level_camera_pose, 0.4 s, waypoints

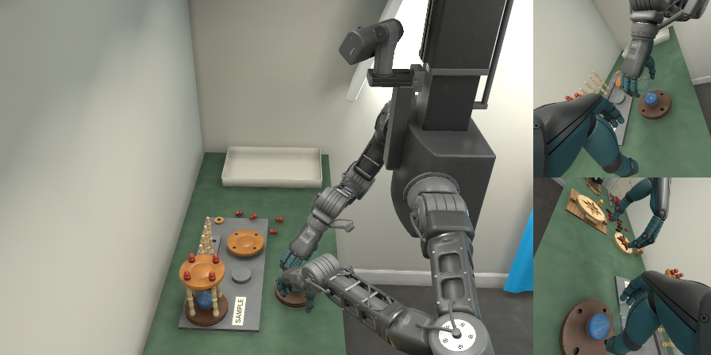R 84 1059 1096, -18 97 19, -65 3 -76, 66, tips 15 6 124, 21 87 125, 4 87 125, -13 88 122. L 73 1008 915, 0 100 1, 53 1 -85, 66, tips 15 -7 124, 21 -87 126, 4 -88 125, -12 -88 122. Base. Camera 1184, -1 56 83, 100 1 0
R521765524482597519435503424066t500500500i500500500m500500500r500500500 L518752479500600501553501415066t500500500i500500500m500500500r500500500 B500500500

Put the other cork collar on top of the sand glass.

R521756524482597519435503424058t500506500i500494500m500495500r500495500 Lt500501500i501500500
